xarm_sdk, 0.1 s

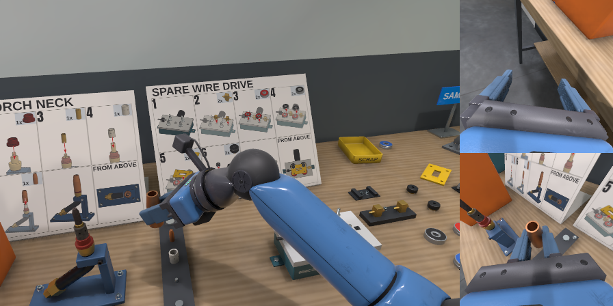R 640 37 113, 69 48 -54, 57 -82 0, 26. L 411 368 -19, 63 53 -57, 64 -77 0, 94. Base. Camera 177 168 479, 74 -48 -47, -54 -84 -1
right.set_servo_cartesian([640.2, 36.5, 113.3, 179.9, -57.2, 35.1])
right.set_gripper_position(234)
left.set_servo_cartesian([410.9, 367.7, -18.7, 179.9, -55.1, 39.9])
left.set_gripper_position(850)
base.move(0.0, 0.0, 0.0)

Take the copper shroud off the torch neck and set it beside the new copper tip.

right.set_servo_cartesian([641.7, 26.0, 97.7, 180.0, -57.2, 33.3])
right.set_gripper_position(1)
left.set_servo_cartesian([410.8, 367.6, -18.6, 180.0, -55.1, 39.8])
base.move(0.1, -0.1, 0.0)
